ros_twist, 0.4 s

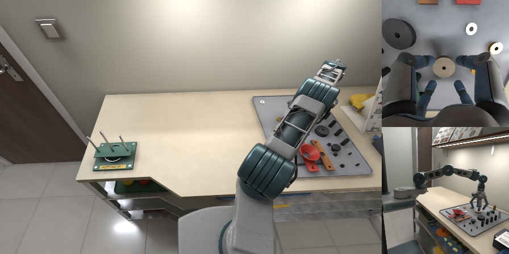R 603 -418 50, 0 0 -100, 71 71 0, 67, tips 0 -43 158, 43 0 158, 0 43 157, -43 0 157. Base. Head -3 52. Camera 15 159 731, 62 -3 -78, -5 -100 0

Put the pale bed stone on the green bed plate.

twist: {linear: {x: 0.000, y: -0.009, z: -0.041}, angular: {x: 0.00, y: 0.00, z: 0.00}}
gripper: {position: 0.068}
thumb: {thumb_x: 0.000, thumb_y: 0.000, thumb_z: 0.000}
index: {index_x: 0.000, index_y: 0.000, index_z: 0.000}
middle: {middle_x: 0.000, middle_y: 0.000, middle_z: 0.000}
ring: {ring_x: 0.000, ring_y: 0.000, ring_z: 0.000}
cmd_vel: {linear: {x: 0.000, y: 0.000}, angular: {z: 0.000}}
head: {pan: 0.00, tilt: 0.00}
